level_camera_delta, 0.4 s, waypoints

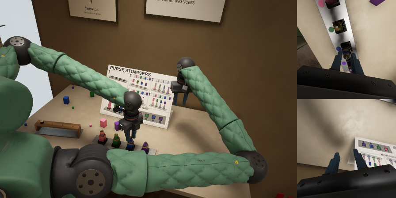R 203 606 915, 0 100 0, -99 0 -16, 40. L -42 704 737, 0 100 0, 70 0 71, 25. Base. Camera 1638, 3 54 84, 100 -6 0

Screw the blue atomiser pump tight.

R500500500 L500500500500556500483 B500500500
